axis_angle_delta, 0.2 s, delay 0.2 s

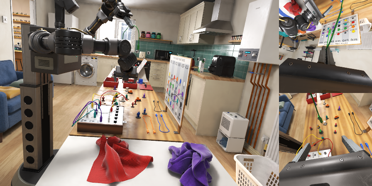R 537 -159 1018, -14 78 -61, 98 17 0, 104. L 537 -111 1330, 61 -36 -71, 50 86 0, 2. Base. Camera 710 -1260 1215, -7 97 -23, 99 10 10

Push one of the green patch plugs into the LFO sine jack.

right position: 0.0 0.0 0.0
left position: 0.0 0.0 0.0; rotation: -0.51 -0.75 0.42 0.1; gripper: 0.0
base: 0.0 0.0 0.0
